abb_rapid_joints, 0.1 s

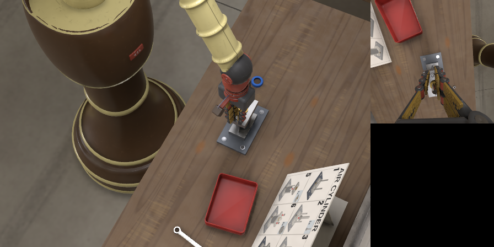R joints -1 26 38 85 0 30 -93, 602 12 142, 1 0 -100, -100 -7 -1, 14. Torso joints 412. Camera 1104 -602 1767, -34 28 -90, 75 66 -8
MoveAbsJ [-1.2,25.7,38.0,85.4,-0.1,30.3,-92.7], vmax, fine, tool0;
g_MoveTo 14.0;
Set_torso [412.0];

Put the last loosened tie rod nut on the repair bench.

MoveAbsJ [-1.2,26.0,37.8,85.0,0.1,30.6,-123.8], vmax, fine, tool0;
g_MoveTo 10.5;
